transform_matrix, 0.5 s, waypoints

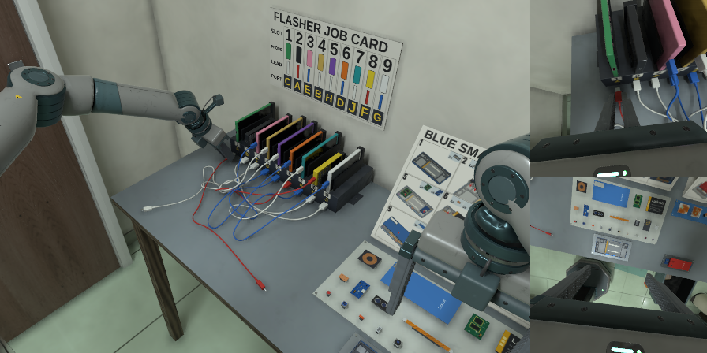R 490 -325 287, 0 0 -100, 0 -100 0, 128. L 836 415 26, 50 -3 -87, -7 -100 0, 15. Base. Camera 156 -312 756, 59 50 -64, 64 -77 -1
right matrix: 1.000 0.000 -0.002 0.490 0.000 -1.000 0.000 -0.325 -0.002 0.000 -1.000 0.287; gripper: 0.128
left matrix: 0.865 -0.065 0.498 0.836 -0.059 -0.998 -0.029 0.415 0.499 -0.004 -0.867 0.026; gripper: 0.015
base: 0.000 0.000 0.000

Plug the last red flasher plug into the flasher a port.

right matrix: 1.000 0.001 -0.002 0.490 0.001 -1.000 0.001 -0.325 -0.002 -0.001 -1.000 0.287
left matrix: 0.864 -0.076 0.498 0.838 -0.070 -0.997 -0.032 0.414 0.499 -0.007 -0.867 0.025; gripper: 0.000
